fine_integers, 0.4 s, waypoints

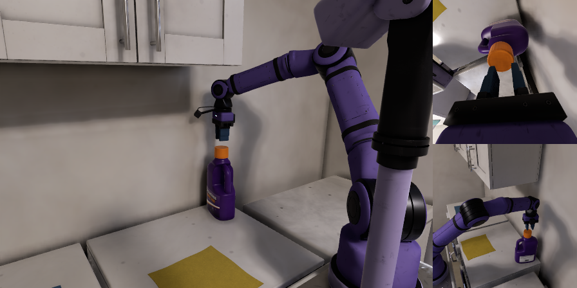R 897 -134 327, 1 0 -100, 97 -24 1, 26. Camera -30 569 584, 79 -57 -24, -59 -81 1
89689,-13399,32696,24698,19364,160,2622

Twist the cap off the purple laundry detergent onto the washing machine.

89095,-13044,29922,24699,19365,162,2622
